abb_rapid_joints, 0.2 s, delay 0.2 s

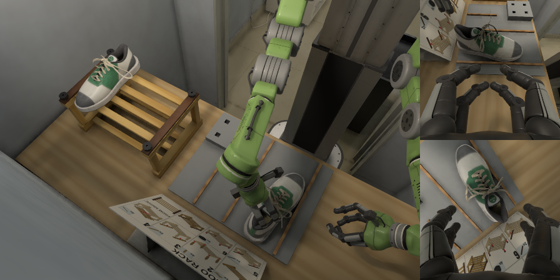R joints -13 28 55 20 68 -136 14, 593 -10 176, -13 26 -96, 60 79 13, 120, tips 18 -68 147, 18 68 147, -18 68 147, -18 -68 146. L joints 23 -1 79 16 98 -140 41, 525 204 159, 1 -71 -71, -100 -1 0, 33, tips 18 25 147, 18 -25 146, -18 -8 147, -18 8 146. Torso joints 748. Base. Camera 880 50 1024, -39 -30 -87, -55 84 -4
T_ROB_R: MoveAbsJ [-12.8,28.3,55.3,19.7,67.7,-135.7,14.1], vmax, fine, tool0;
T_ROB_R: g_MoveTo 120.3;
T_ROB_R: Set_thumb [18.4,-68.3,146.8];
T_ROB_R: Set_index [18.4,68.0,146.8];
T_ROB_R: Set_middle [-18.4,67.6,146.6];
T_ROB_R: Set_ring [-18.4,-67.9,146.4];
T_ROB_L: MoveAbsJ [22.6,-0.7,79.5,16.2,97.6,-139.8,41.2], vmax, fine, tool0;
T_ROB_L: g_MoveTo 33.3;
T_ROB_L: Set_thumb [18.3,24.7,146.8];
T_ROB_L: Set_index [18.4,-24.6,146.4];
T_ROB_L: Set_middle [-18.4,-8.4,147.0];
T_ROB_L: Set_ring [-18.4,8.0,146.2];
Set_torso [747.9];
Set_base [0.0,0.0,0.0];

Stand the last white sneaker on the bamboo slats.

T_ROB_R: MoveAbsJ [-17.3,40.7,42.4,18.6,61.2,-137.1,2.4], vmax, fine, tool0;
T_ROB_R: g_MoveTo 120.2;
T_ROB_R: Set_thumb [18.4,-68.2,146.9];
T_ROB_R: Set_index [18.4,68.5,146.4];
T_ROB_R: Set_middle [-18.4,68.0,146.4];
T_ROB_R: Set_ring [-18.4,-68.3,146.3];
T_ROB_L: MoveAbsJ [25.0,-1.1,80.7,14.9,98.7,-141.7,41.1], vmax, fine, tool0;
T_ROB_L: g_MoveTo 33.5;
T_ROB_L: Set_thumb [18.2,24.8,146.9];
T_ROB_L: Set_index [18.4,-24.4,146.5];
T_ROB_L: Set_middle [-18.4,-8.3,147.0];
T_ROB_L: Set_ring [-18.4,8.1,146.2];
Set_base [0.0,-0.1,0.0];
